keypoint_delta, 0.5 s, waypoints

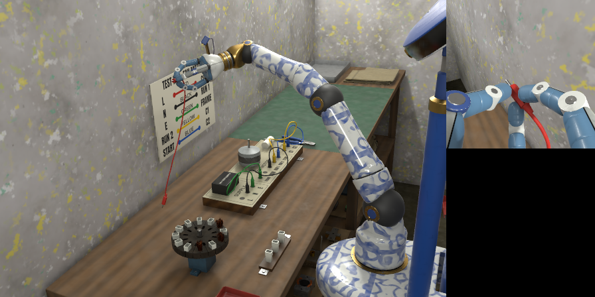R -162 403 1433, -88 19 -43, -32 41 85, 12, tips 0 -20 146, 10 0 143, -12 1 144. Base. Camera 866, -2 41 91, 100 6 0

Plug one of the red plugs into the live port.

R562456403585511423578501391t500499501i482498490m519498490 B500500500
